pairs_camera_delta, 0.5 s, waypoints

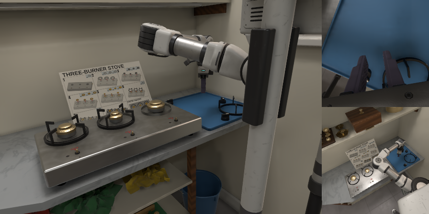R 210 -86 1096, 5 94 35, 22 -35 91, 26. Base. Camera 1269, -6 -94 -35

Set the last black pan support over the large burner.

position x=+99 y=+14 z=+51 rotation rx=+0.5 ry=-0.5 rz=-0.3 | base forward=+0 left=+0 turn_left=+0.0
